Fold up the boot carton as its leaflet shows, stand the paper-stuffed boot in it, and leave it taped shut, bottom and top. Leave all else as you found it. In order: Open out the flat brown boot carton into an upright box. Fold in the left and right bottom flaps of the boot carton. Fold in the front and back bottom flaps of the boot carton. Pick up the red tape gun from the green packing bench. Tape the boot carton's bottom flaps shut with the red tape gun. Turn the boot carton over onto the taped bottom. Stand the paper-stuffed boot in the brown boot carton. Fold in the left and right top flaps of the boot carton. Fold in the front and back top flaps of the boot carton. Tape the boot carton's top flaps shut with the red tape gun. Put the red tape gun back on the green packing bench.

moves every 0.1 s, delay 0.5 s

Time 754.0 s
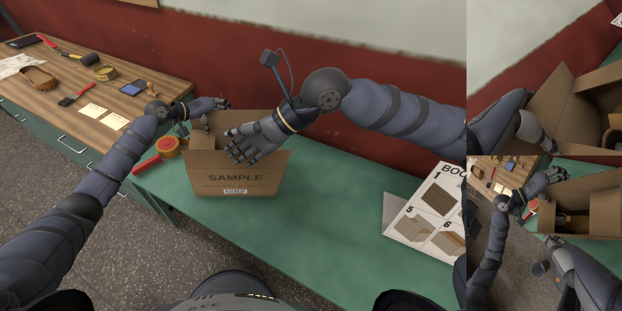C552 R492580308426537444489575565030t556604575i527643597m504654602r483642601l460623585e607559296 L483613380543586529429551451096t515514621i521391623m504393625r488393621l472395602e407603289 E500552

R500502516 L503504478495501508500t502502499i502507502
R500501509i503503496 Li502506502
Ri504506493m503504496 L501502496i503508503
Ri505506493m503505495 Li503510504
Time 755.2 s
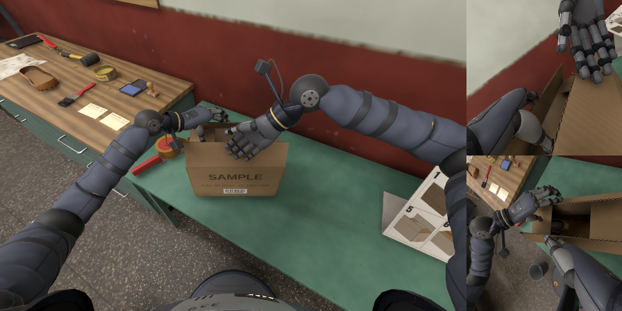C552 R492588320427537443489576564028t556604575i526641600m504651605r483642601l460623585e603564298 L481613366537590525426544449096t515515620i520398625m504393625r488393621l472395602e399604282 E500552

R500502508m503507491 L504491499482502525500i505507502
R501506512i502504495m503506492 L503495497484501522500i506507502
R501513520 L503501494488501517500
R500519523m503507492e494505503 L501510490493502510500
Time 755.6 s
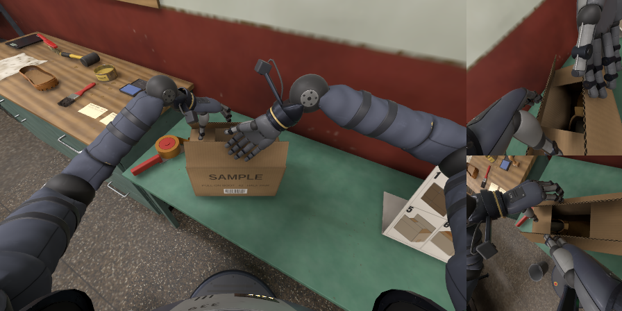C552 R492588320427537443489576564028t556604575i527642598m504651604r483642601l460623585e603564298 L482608365505600504418506442096t516513623i519399625m504393625r488393621l472395602e407591299 E500552

R499523521i500503496m503509490 L497520487498502501500
R498523516i498499502m504511488 L494527486503501494500
R498519511i498498503m504512486r500503496 L493529487506501490500
R499506505i498497504m500509490r500504495 L494517492505502491500
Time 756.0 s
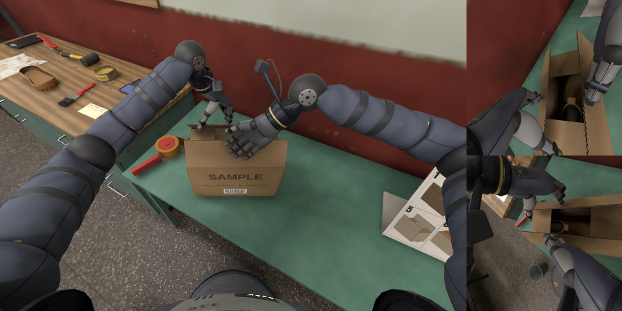C552 R492589322427537443489576564028t556604575i529643596m504650605r483642601l460623585e602565298 L482603364472594481423466446096t515513623i520397625m504393625r488393621l472395602e421576312 E500552

R500485498i499498503m499505494r500505493 L496492500i503506501
R501469495m498504495r499506493 L498472505499501499500
R501462497m498504495r499504495 L500463503i501503500
R500461501m497503496 L500462498499500501500e502478510
